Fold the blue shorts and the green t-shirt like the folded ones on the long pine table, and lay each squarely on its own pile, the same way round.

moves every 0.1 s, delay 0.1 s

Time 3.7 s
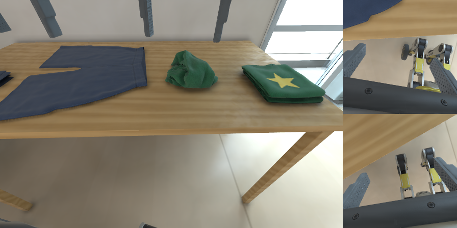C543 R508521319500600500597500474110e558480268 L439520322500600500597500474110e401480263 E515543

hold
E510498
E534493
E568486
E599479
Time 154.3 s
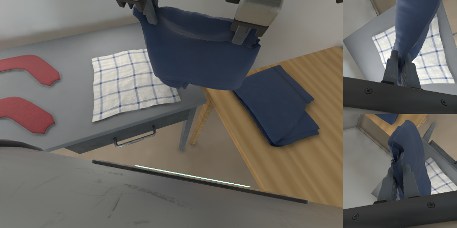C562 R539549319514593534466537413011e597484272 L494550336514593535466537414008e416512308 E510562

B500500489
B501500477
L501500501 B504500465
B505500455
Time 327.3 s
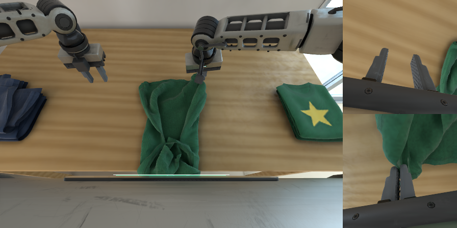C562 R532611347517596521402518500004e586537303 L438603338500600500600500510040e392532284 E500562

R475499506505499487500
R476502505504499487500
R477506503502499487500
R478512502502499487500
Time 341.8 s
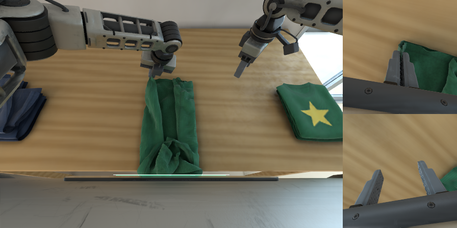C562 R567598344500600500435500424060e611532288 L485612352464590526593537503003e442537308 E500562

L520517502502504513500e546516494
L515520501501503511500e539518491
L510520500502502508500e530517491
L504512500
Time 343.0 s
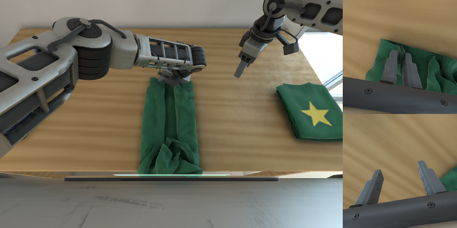C562 R567598344500600500435500424060e611532288 L493621352448580531584554500018e465545305 E500562

L499496500500500500504
L508493500
L517488500500500499504
L522478499498499494500
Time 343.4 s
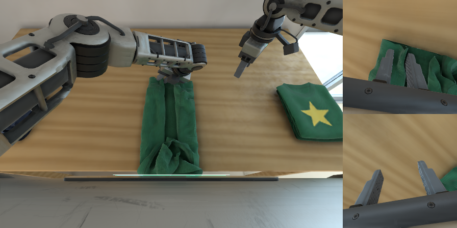C562 R567598344500600500435500424060e611532288 L494619352449580531584554500026e464544305 E500562

L521469499496499489505
L516466498495500486500
L510470498494502486504
L500477498493507488500
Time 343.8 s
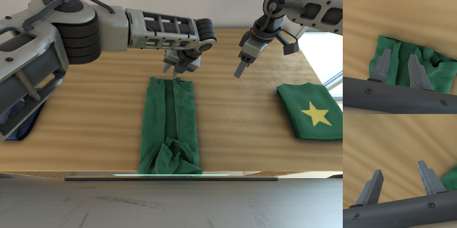C562 R567598344500600500435500424060e611532288 L502606352462589526592540497035e462538307 E500562

L490484497492513491504e464486505
L480488497492515491500e457487503
L473490496493515491504
L467491496493515492500
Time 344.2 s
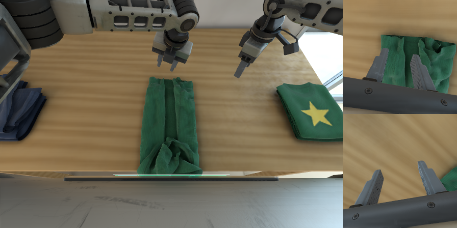C562 R567598344500600500435499424060e611532288 L497599351480596521594525477043e447531309 E500562

L464493495493515492504
L462494496493515492500
L462496495493515492504
L463498495492515493500
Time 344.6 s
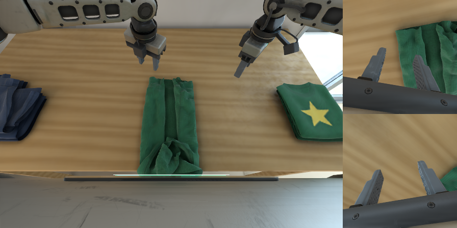C562 R567598344500600500435500424060e611532288 L481596349496599514588510454051e425530305 E500562

L465499495493516494503
L465501496495517498500e474499486
L464502496497518501503e479496488
L464503496497518503500
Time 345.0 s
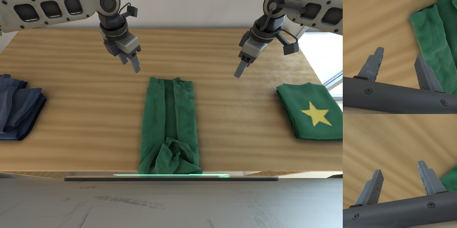C562 R567598344500600500435500424060e611533288 L466596347504600505575500434057e410531298 E500562

L463504497497518503503
L463505497497518503500
L465505497498517503500
L478503498499511502500
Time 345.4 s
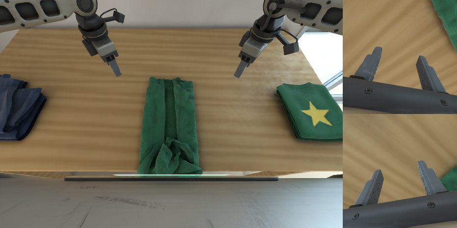C562 R567598344500600500435500424060e611532288 L451598345502600501555500417060e402530293 E500562

L492501499
hold
hold
R484499486503495504496
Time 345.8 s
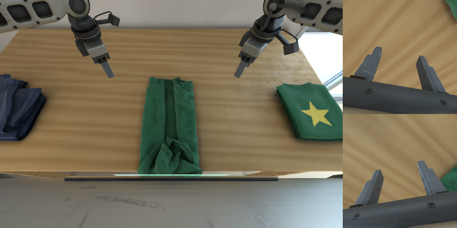C562 R567598344500600500435500424060e611532288 L447598345500600500550500413060e400530291 E500562

R468498472505491508492
R461498465505489510500e511501488
R460498465505489510497e509500490
R460498465505489511500
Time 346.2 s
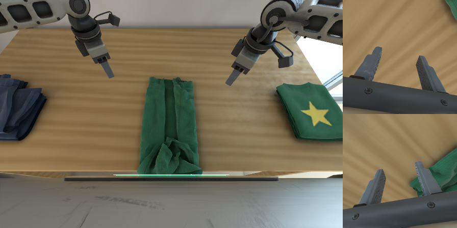C562 R554598333488599506446498416048e614533284 L447598345500600500550500413060e400530291 E500562

R460497465505488511496
R461497466505488510500
R461498466505489510496
R461498466505489511500
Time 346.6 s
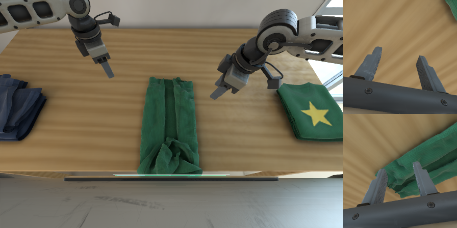C562 R537596318472596510461499408040e617535281 L447598345500600500550500413060e400530291 E500562

R462498467505489511500
R462499467504490511500
R461501466502491511495e491511507
R460503466501492510500
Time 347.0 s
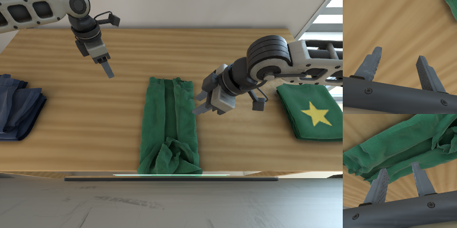C562 R521596304456589511476500403035e615539281 L447598345500600500550500413060e400530291 E500562

R460505466501493510500
R461508465501493511500
R462509466502492511496
R464510469502492511500
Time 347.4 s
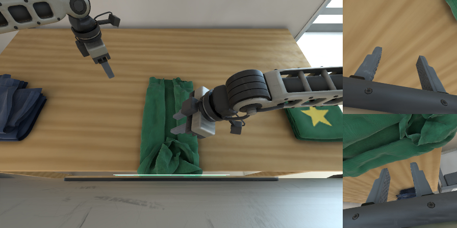C562 R504599289442581507487499401031e609548285 L447599345500600500550500413060e400530291 E500562

R467512473501493511500e482527501
R472514478501493510500
R477515482501494509500
R481521486501496509500
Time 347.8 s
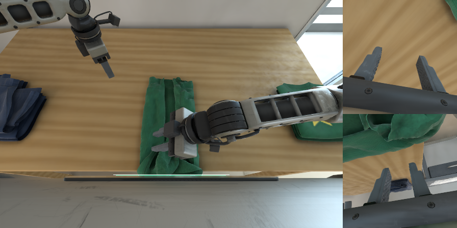C562 R490604279430571502498500400032e601559286 L447598345500600500550500413060e400530291 E500562

R486528490500499507500
R493530494500500505500
R500526498
R507519500
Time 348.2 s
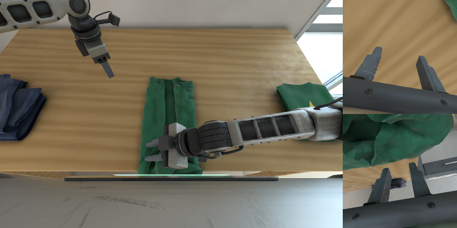C562 R485615275424565500500500400032e599569281 L447598345500600500550500413060e400530291 E500562

R511512500
R516507500e513491495
R521503500500500500497e517486495
R524501501500500500508e520484494
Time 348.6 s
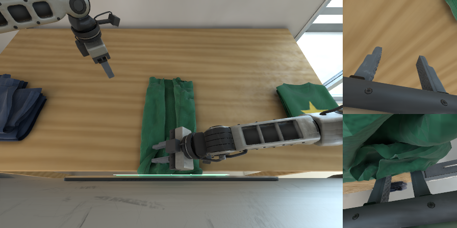C562 R491620275424564500500500400032e602569277 L447598345500600500550500413060e400531291 E500562

R525501500e520485492
R525502500e519484492
R524503499e518484492
R522502499e515485492
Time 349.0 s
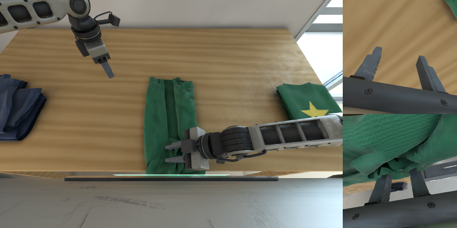C562 R501620275424564500500500400030e611562274 L447598345500600500550500413060e400530291 E500562

R520501499e513485494
R516496499500500498500e510485497
R512492499500500497500
R506493500
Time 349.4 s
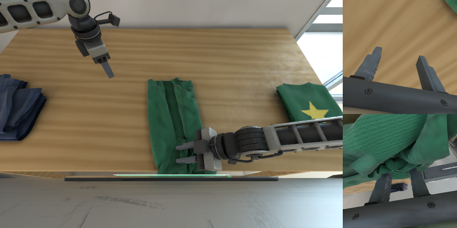C562 R509620274425566501499500400030e616556271 L447598345500600500550500413060e400530291 E500562

R502498500500500499500
hold
hold
R507484505500500494505
R515468511500500489509
